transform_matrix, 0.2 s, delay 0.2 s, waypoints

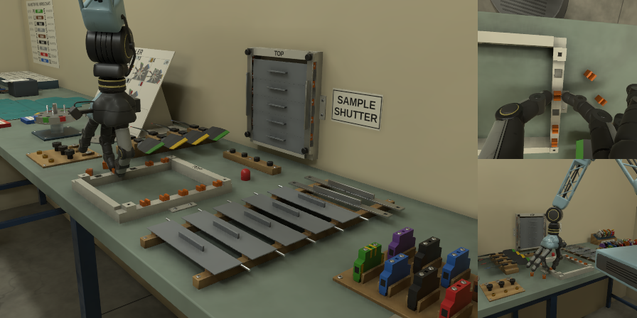R 471 286 890, -2 6 -100, -18 98 7, 17, tips 0 -21 176, 30 122 159, 0 19 178, -30 121 160. Camera 214 -790 1225, 46 84 -29, 88 -48 0
matrix: -0.984 -0.178 -0.016 0.471 -0.179 0.982 0.063 0.286 0.004 0.065 -0.998 0.890; gripper: 0.017; thumb: 0.000 -0.021 0.176; index: 0.030 0.122 0.159; middle: 0.000 0.019 0.178; ring: -0.030 0.121 0.160

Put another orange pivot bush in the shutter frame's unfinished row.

matrix: -0.987 -0.163 -0.016 0.472 -0.164 0.985 0.059 0.292 0.006 0.060 -0.998 0.922; gripper: 0.026; thumb: 0.000 -0.025 0.176; index: 0.030 0.124 0.157; middle: 0.000 0.024 0.178; ring: -0.030 0.124 0.158
